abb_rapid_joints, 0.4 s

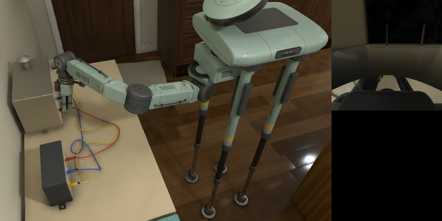R joints -23 107 88 78 -98 -90 -55, 827 -178 924, 17 0 -98, -2 -100 -1, 13. Torso joints 599. Base. Camera 780 910 1859, -28 -67 -69, -93 36 3
MoveAbsJ [-22.6,106.9,88.1,77.8,-97.8,-89.9,-54.6], vmax, fine, tool0;
g_MoveTo 12.7;
Set_torso [598.6];
Set_base [0.0,0.0,0.0];

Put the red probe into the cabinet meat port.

MoveAbsJ [-22.5,107.1,88.2,77.9,-97.8,-90.3,-54.8], vmax, fine, tool0;
g_MoveTo 0.0;
Set_base [-0.4,0.1,0.0];
